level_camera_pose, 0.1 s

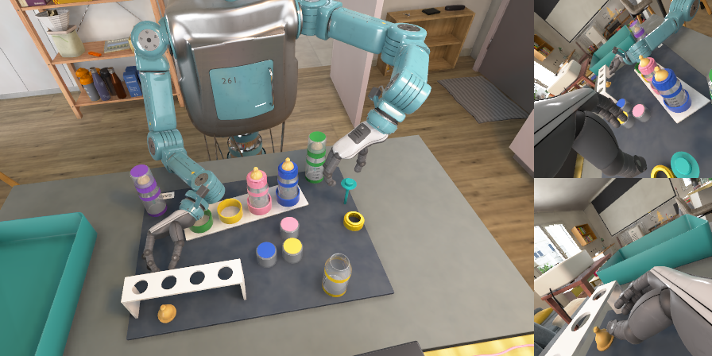R -267 659 365, 9 29 -95, -100 0 -10, 21, tips 15 29 124, 21 65 126, 4 65 125. L 156 553 538, 0 100 0, 91 0 41, 61, tips 15 -9 124, 21 -84 126, 4 -84 125. Base. Camera 734, -3 72 69, 100 5 0
R433665341509529405400500490021t500500500i500500500m500500500 L539638384500600500591500541061t500500500i500500500m500500500 B500500500

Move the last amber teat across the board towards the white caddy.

R434667334509529405400500491021 Li499501500
